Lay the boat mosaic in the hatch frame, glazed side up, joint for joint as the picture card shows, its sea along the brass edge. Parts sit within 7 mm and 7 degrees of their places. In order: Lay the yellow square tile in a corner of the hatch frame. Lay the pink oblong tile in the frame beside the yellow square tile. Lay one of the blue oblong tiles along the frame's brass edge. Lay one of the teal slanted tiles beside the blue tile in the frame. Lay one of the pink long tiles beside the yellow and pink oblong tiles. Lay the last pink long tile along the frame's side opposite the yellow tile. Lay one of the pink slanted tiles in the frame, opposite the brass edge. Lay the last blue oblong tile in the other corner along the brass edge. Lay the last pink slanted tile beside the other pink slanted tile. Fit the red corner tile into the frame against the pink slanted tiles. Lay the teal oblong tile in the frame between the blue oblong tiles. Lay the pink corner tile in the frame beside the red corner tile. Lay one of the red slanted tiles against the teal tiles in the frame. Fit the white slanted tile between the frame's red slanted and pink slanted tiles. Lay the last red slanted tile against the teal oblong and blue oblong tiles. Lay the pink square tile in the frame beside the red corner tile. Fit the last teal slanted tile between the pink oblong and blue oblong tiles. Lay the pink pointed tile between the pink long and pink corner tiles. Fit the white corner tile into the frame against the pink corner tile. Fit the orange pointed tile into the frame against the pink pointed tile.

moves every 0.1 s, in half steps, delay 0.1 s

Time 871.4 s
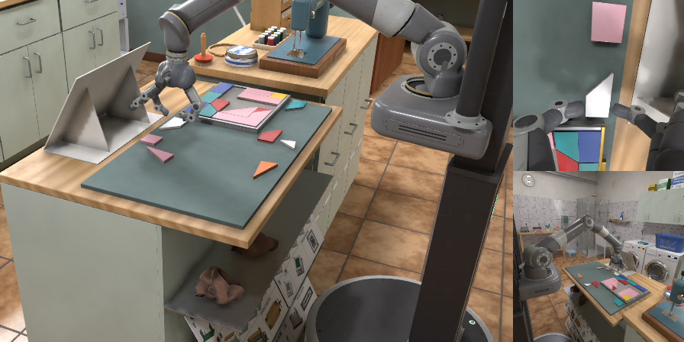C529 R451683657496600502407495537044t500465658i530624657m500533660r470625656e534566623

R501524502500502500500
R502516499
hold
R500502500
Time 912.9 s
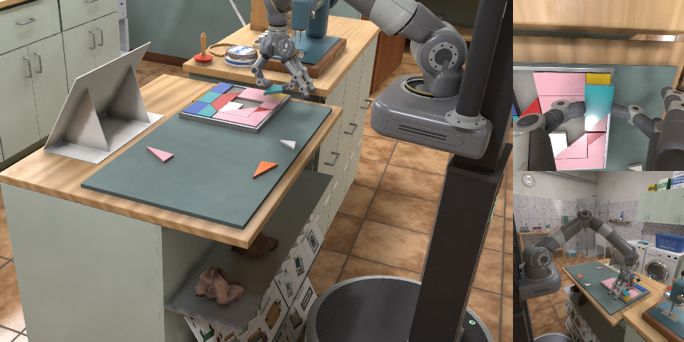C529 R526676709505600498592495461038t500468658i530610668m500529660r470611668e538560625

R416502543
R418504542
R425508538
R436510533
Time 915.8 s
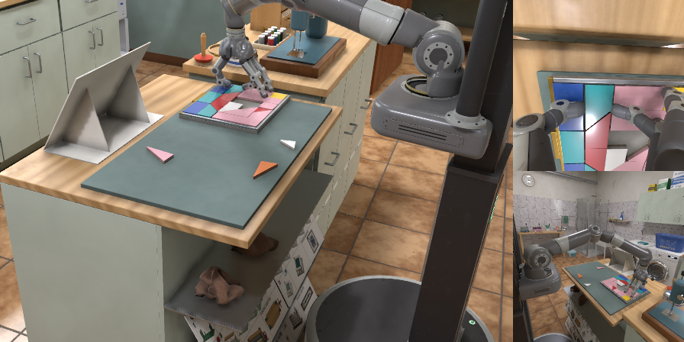C529 R495684724505600498593495463041t500467658i530610668m500531659r470611668e532582642

R500498500
R499492498500498500500
R496482487500494500500i500506496r500506496
R488474470500492500500i500510493r500510493e497482470
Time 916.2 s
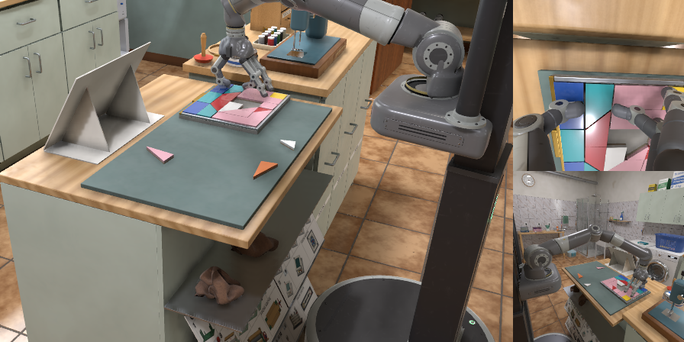C529 R495682724505600498593495464043t500466658i530610668m500532659r470611668e532582641

R480472450500486500500i500511492m500500501r500511492e493480457
R472476433499480498500i500508493r500508493e495474447
R466482421501476497500i500505496r500505496
R462490412499474498500i500503497
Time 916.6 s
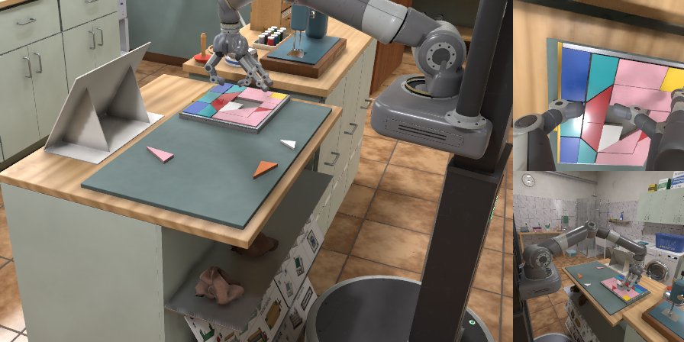C529 R490677712505600499597495476043t500465658i530622659m500532660r470622660e531576632

R459496406499472498500
R461500405499472498500r500504497
R462500407499472498500i500501499
R462500407499472498500
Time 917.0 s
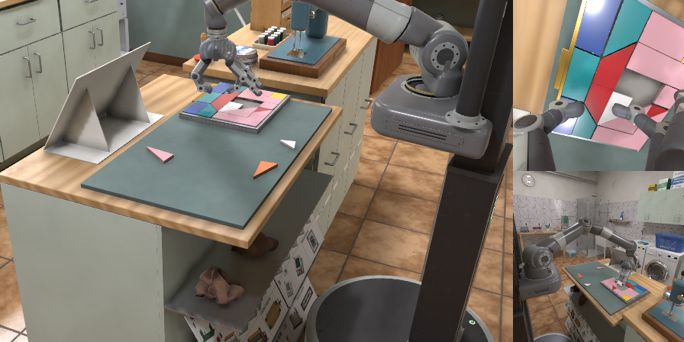C529 R481676691506600500600494497043t500465658i530624657m500532660r470623658e531571618

R461500405499472498500r500501499
R459500406499472498500
R459500406500472500500
R460500408500472500500
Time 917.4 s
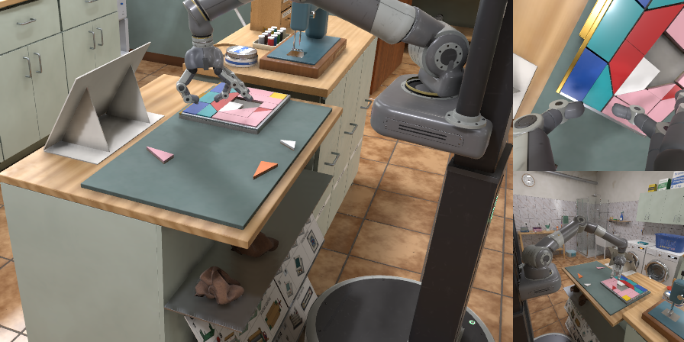C529 R473676670507600501598493519043t500465658i530624657m500532660r470625657e532569606

R462498407499472498500
R462498407499472498500
R461500405500472500500e504508454
R461500405500472500500
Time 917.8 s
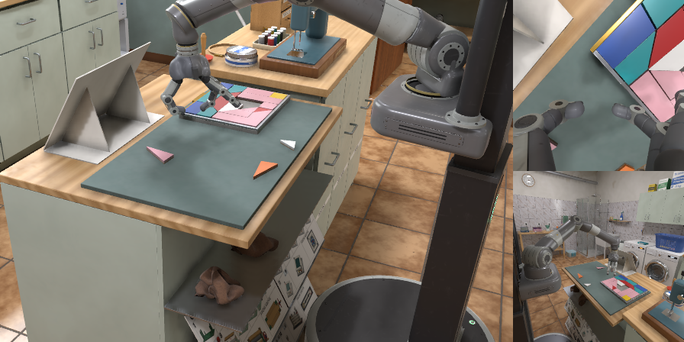C529 R464676650508600503591492540043t500465658i530625657m500532660r470625657e533568596

R462500407502472499500
R461502410502472499500
R460506408499472498500
R462510407499472498500
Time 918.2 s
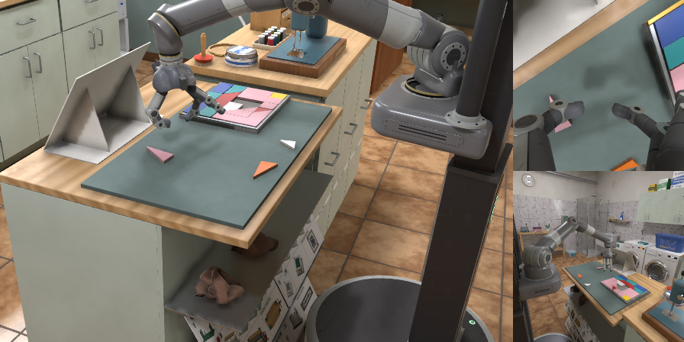C529 R455676629507600506580491559043t500465658i530625657m500532660r470625657e534571587

R465516417500474500500
R472522427500478500500
R477526447498484501500
R485526465498490501500
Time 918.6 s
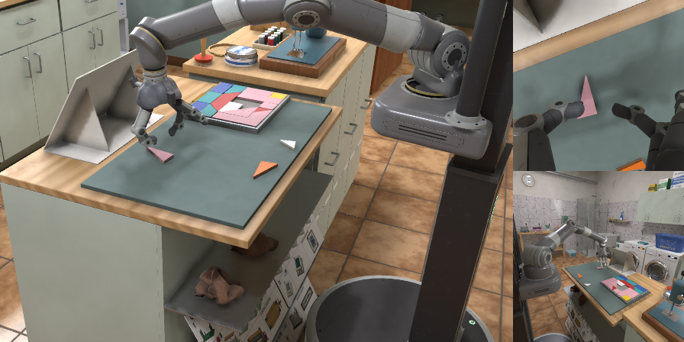C529 R448680611507599507568490573043t500465658i530624657m500532660r470625657e533577582

R492516484
R497504495499498503500
hold
hold
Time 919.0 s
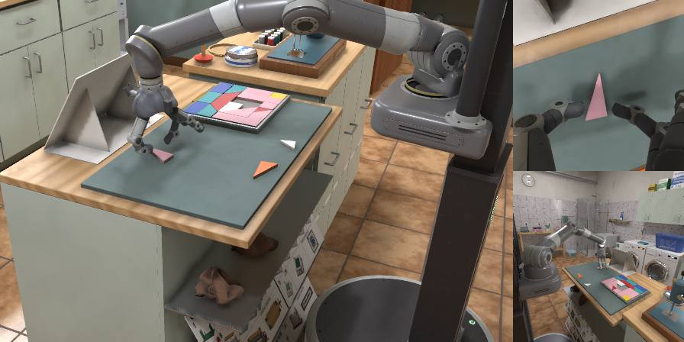C529 R446683608506600507565490575043t500465658i530625657m500532660r470625657e532580581

R503506501500500500500t500506500m500496500
R504512500m500495500
R504514500t500506500m500495500
R500514500t500504500m500495500
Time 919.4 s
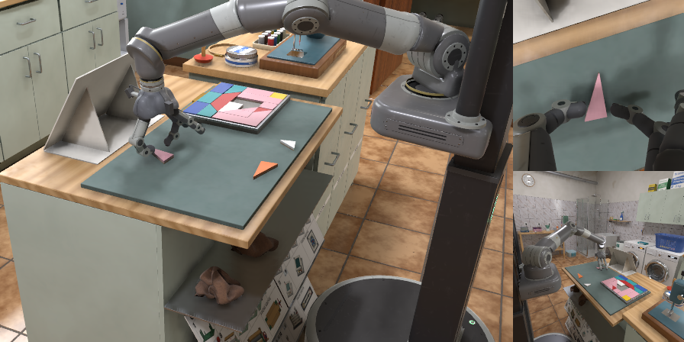C529 R447685608506600507565491575035t500470658i530625657m500528660r470625657e532580580

R500516500t500500501m500499500
R500514500t500502499i500498502m500493497r500497502
Rt500501500i500501500m500499500r500500501
R501502502t500503498i500498502m500493497r500498501
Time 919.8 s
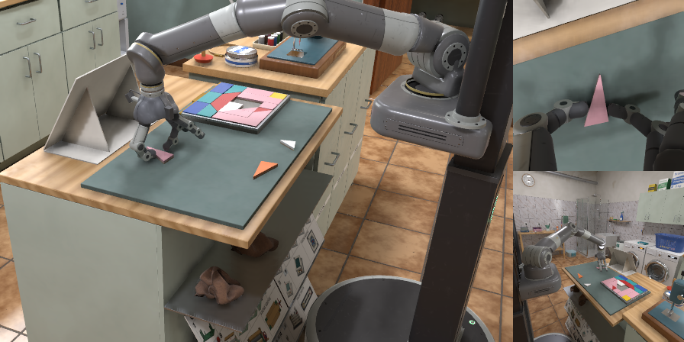C529 R447688608506600507565491575028t500472658i530624657m500523659r470623658e532582580

Rt500508497i500493506m500488495r500495504
Rt500501500i500500499m500502501r500502499
Ri500502498r500503498
hold
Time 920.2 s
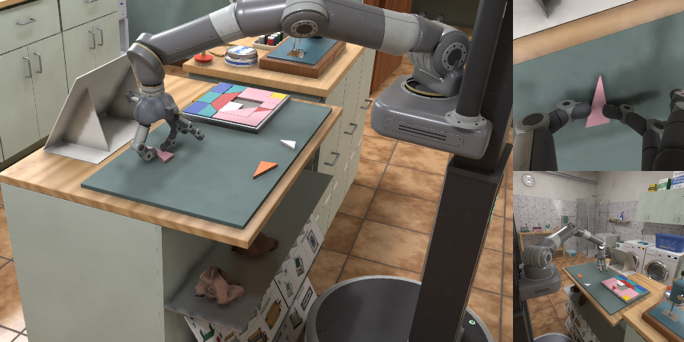C529 R447688608506600507565491575019t500476656i530621660m500518658r470623658e532582580

Rt500504501m500497502
Rm500497501
Rt500506500m500496501
Rt500499500m500496501
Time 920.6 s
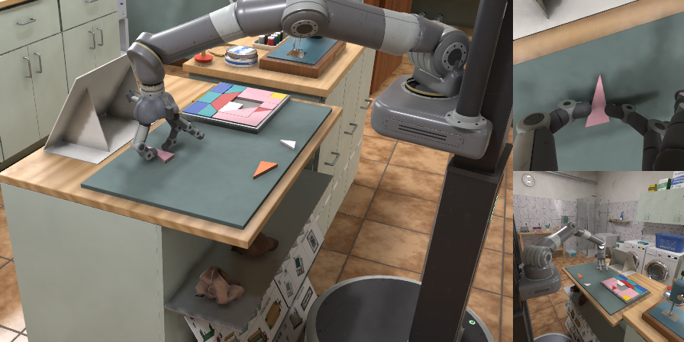C529 R447688608506600507565491575019t500477658i530624657m500519659r470622659e532582580

Rt500499500m500496501
Rm500499501
Rt500502499i500498502m500499499r500501499
Rt500505498i500494505m500497498r500497502
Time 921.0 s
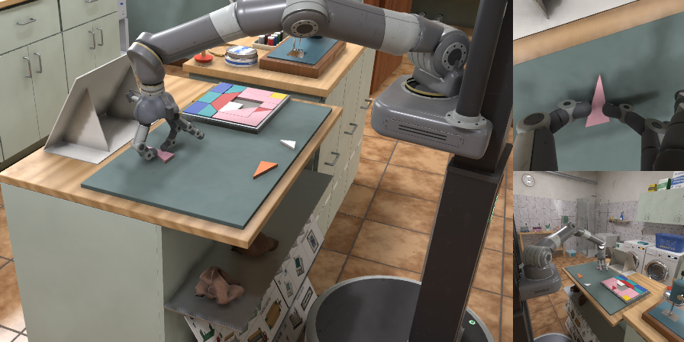C529 R447688608506600507565491575016t500477658i530624657m500516659r470622659e532582580

Ri500493506r500494505
Ri500492506r500494505
R500500500i500492506m500498500r500496503
Ri500492506r500497502
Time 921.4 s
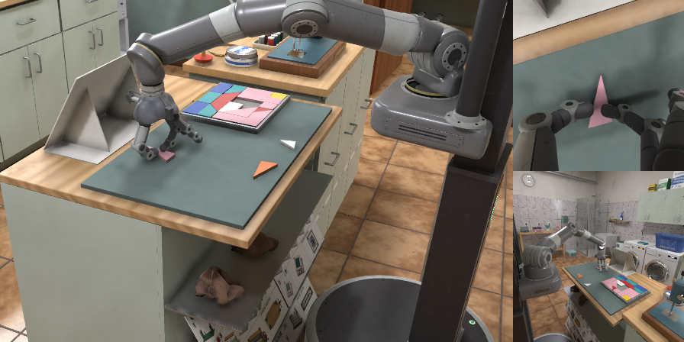C529 R447688608506600507565491575010t500481657i530617663m500513658r470614666e532582580

Rt500502500i500492505
Ri500492505m500498500r500497502
Rt500503499i500492505r500496502
R500498500i500493504m500498500r500496502
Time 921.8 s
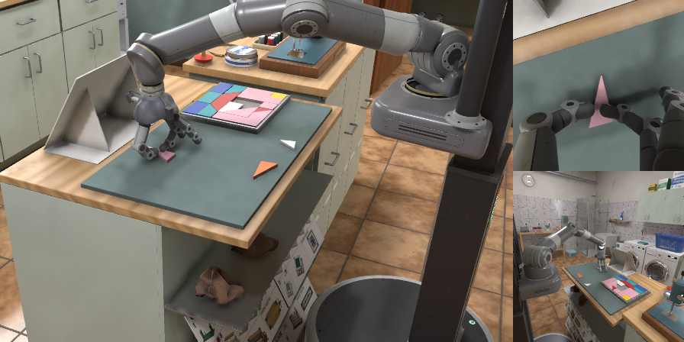C529 R447688608506600507565491575007t500482657i530607670m500512657r470611668e532582580

R500496500i500494504r500496502
R500496500t500502500i500496502m500498500r500495503
R506484508t500500502i500522484m500504503r500516489
R515466522i500524483r500516489
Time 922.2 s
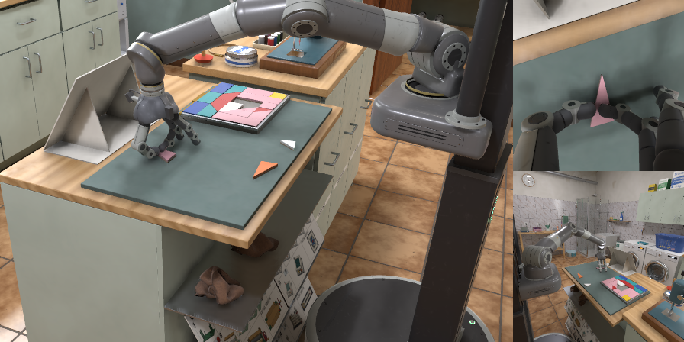C529 R447687608506600507565491575003t500484656i530601674m500510658r470605671e532582580

R525454539500498500500i500519487m500504502r500515489
R537456553i500508494r500508493
R546466569498498501500
R553478583498498501500e516452519
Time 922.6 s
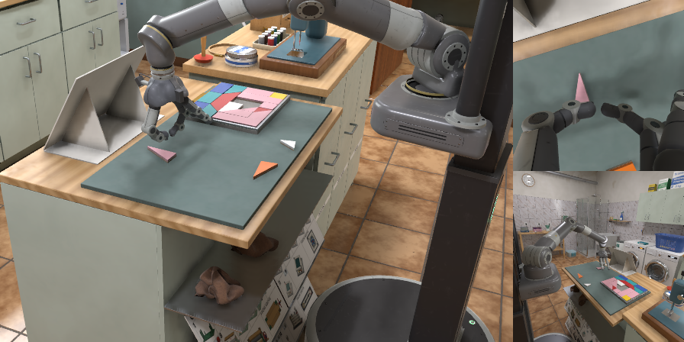C529 R453678617506600507565491576008t500483658i530625657m500514660r470623659e535572582

R559488591500498500500
R559496591500496500500
R559498589r500503497
R559500589499498498500
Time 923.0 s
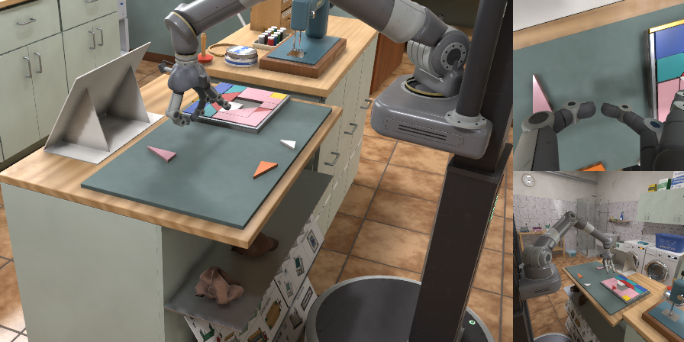C529 R466676637504600506563493578008t500483658i530625657m500514660r470623659e538562587

R559500589499498498500
R559500591498498501500
R559498591498496501500
R560498589
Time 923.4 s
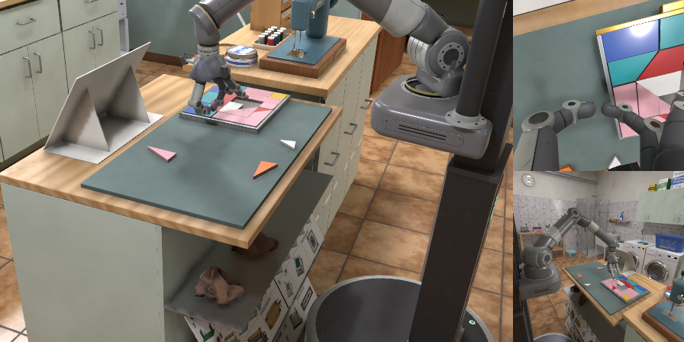C529 R479676657504600505561494579008t500483658i530625657m500514660r470622659e540556598

R559500589500498500500
R559500589500498500500
R559500591500498500500
R559504589500498500500
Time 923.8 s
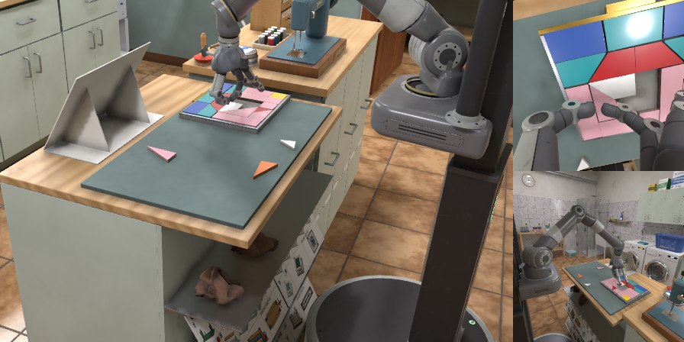C529 R492676677503600504559495580008t500483658i530625657m500514660r470622659e542552610

R556506584500498500500
R550508576501498502500e503504547
R540512561501498502500
R530514543500498500500
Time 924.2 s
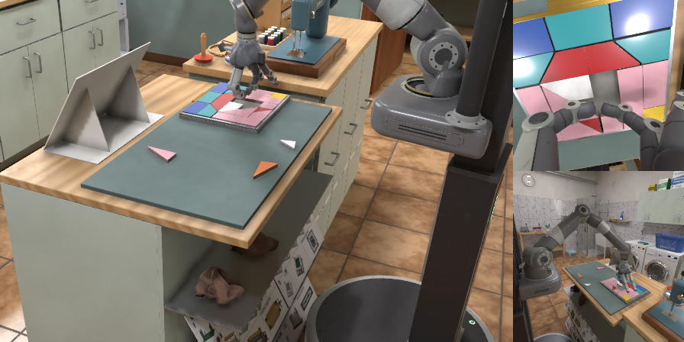C529 R504678695502600504558495581008t500483658i530625657m500514660r470622659e543551622

R517510527
hold
hold
R499500498
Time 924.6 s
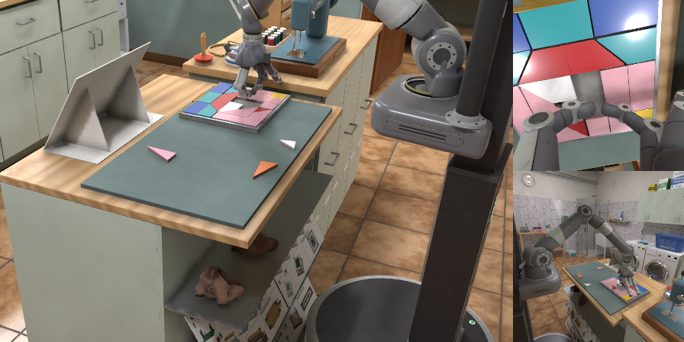C529 R507680700503600504557496582008t500483658i530625657m500514660r470622659e543552627

hold
R497498493t500492500m500508500
R488490479t500490500m500510500
R475486461
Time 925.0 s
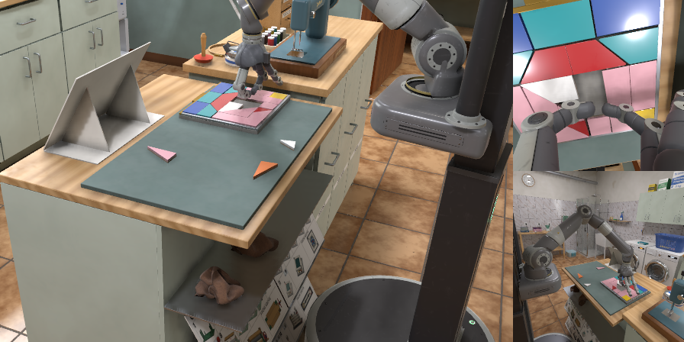C529 R507679699503600504557495582014t500480658i530625657m500518660r470622659e543552627

R465486446
R455488430
R448492419
R442496412
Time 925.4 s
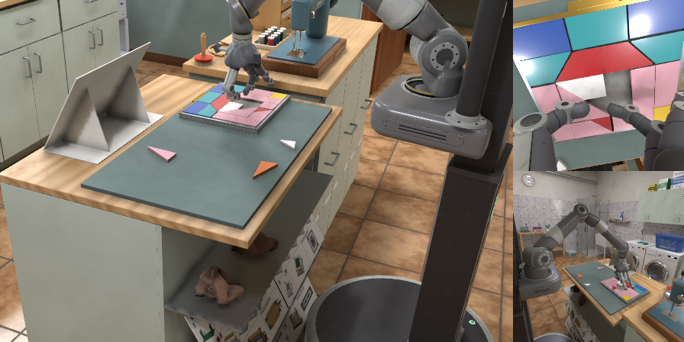C529 R498676686502600504557495582027t500474658i530625657m500524660r470622659e543550618

R441500411500502500500
R441500411
R442500412
R442500412499500498500
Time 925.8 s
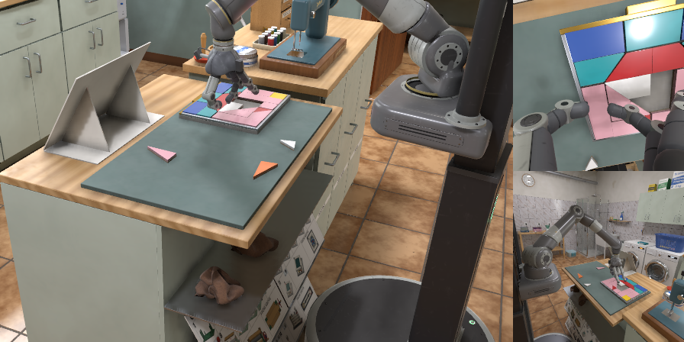C529 R485676666503600504558495581028t500473658i530625657m500524660r470622659e542552606

R442500412
R442500412502500499500
R443500410
R444500411
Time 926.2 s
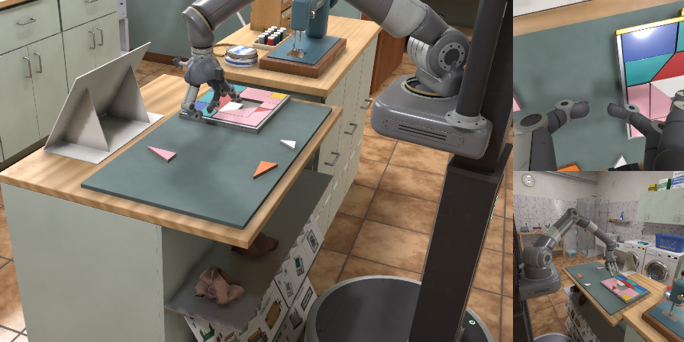C529 R472676646504600505558493581028t500473658i530625657m500524660r470622659e540556595

R442502412e491532458
R442502412500502500500
R441504411
R445508418
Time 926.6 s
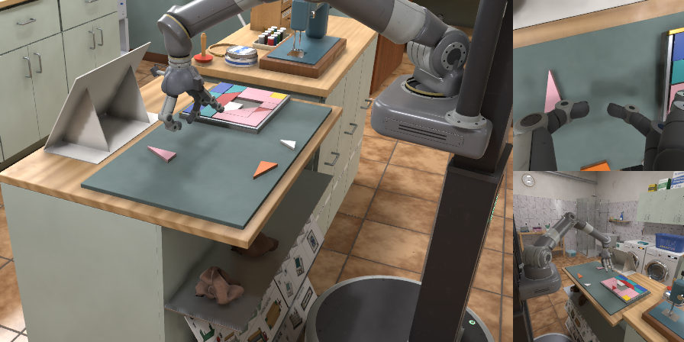C529 R459676626505600506559493580028t500473658i530625657m500524660r470622659e538564586

R452516428
R463520442
R473520458
R483516475
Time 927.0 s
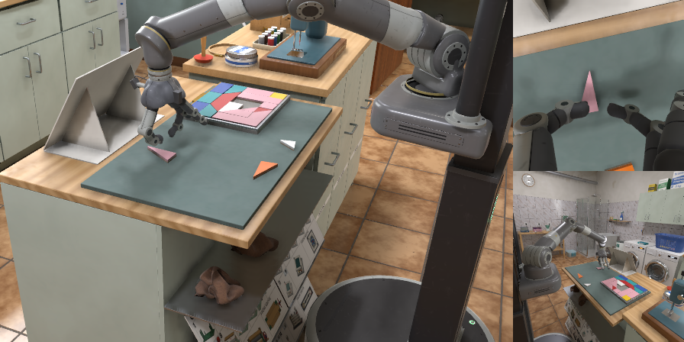C529 R450680611505600506559492580028t500473658i530625657m500524660r470622659e535573581

R493508490
R499500498
hold
hold
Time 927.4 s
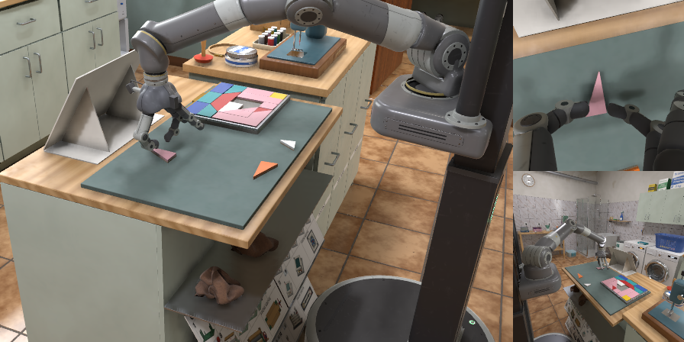C529 R448681609504600506559493580028t500473658i530625657m500524660r470622659e534576581

R500520500502500499500
R503538501505500497500
R503536501
R500518500
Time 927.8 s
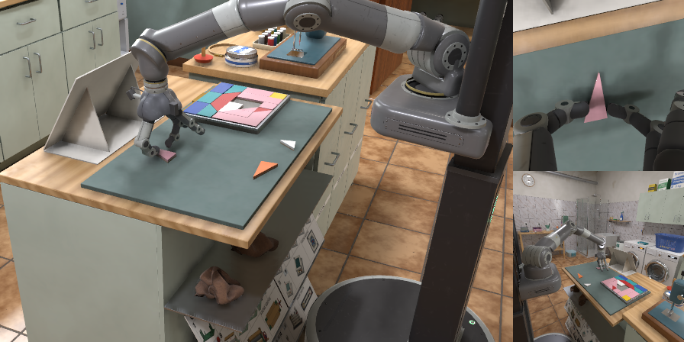C529 R449687609506600508559490580028t500473658i530625657m500524660r470622659e533579580

hold
hold
hold
R500500500t500506500m500495500r500502498
hold
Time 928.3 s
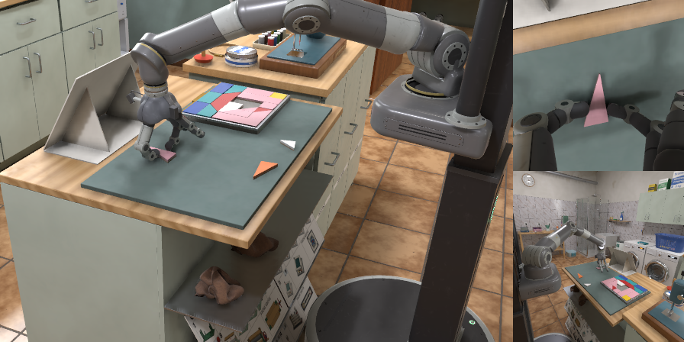C529 R448688609505600508559491580028t500473658i530625657m500524660r470622659e532580580

Rt500506500m500495500
Rt500500499m500498499
Rt500501498i500498502m500495497r500501499
Rt500502497i500493506m500493496r500497503
Rt500503498i500491508r500494505
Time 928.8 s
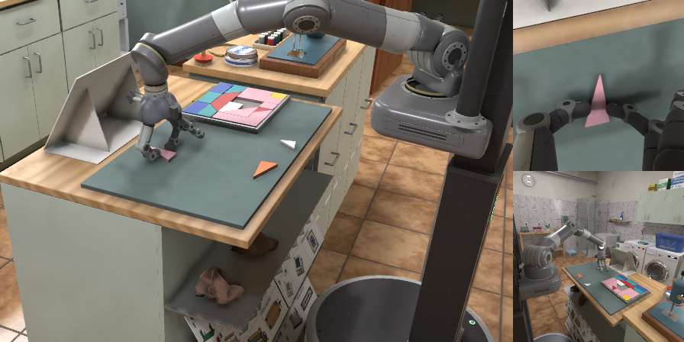C529 R448688609505600508559491580023t500476658i530624658m500522660r470621661e532580580

Ri500491507r500493505
Ri500493506m500494498r500494505
Ri500495504r500495503
Rr500494504
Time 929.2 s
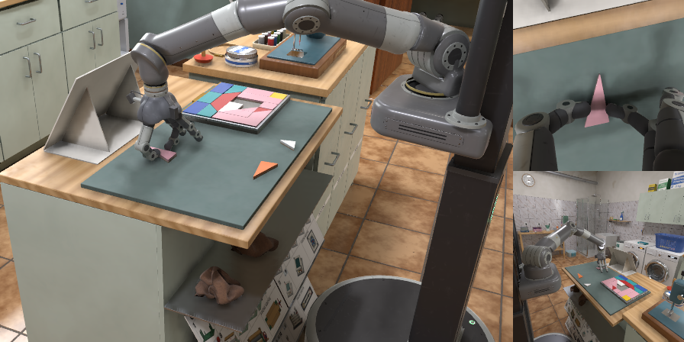C529 R448688609505600508559491580023t500476658i530612667m500522660r470613666e532580580

hold
Ri500499501r500494504
R500498500
R500496500
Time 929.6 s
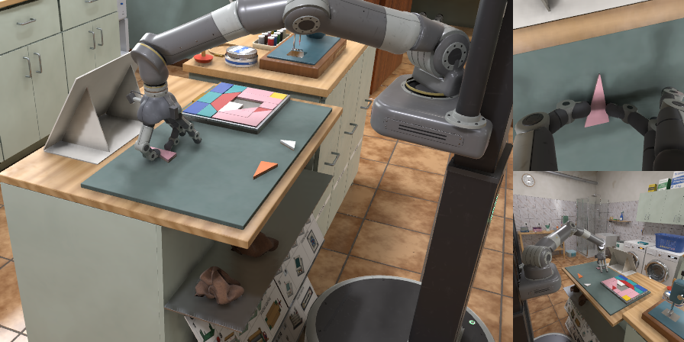C529 R448688609505600508559491580023t500476658i530611668m500521661r470607671e532580580

R500494500
R506484508
R514466520
R524454537
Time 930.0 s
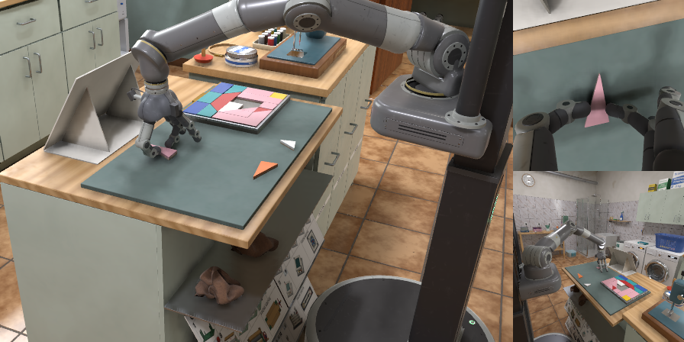C529 R449686610505600508559491580023t500476658i530609669m500521661r470605672e533579580

R535454554
R545466571497498499500
R553478583
R558488588
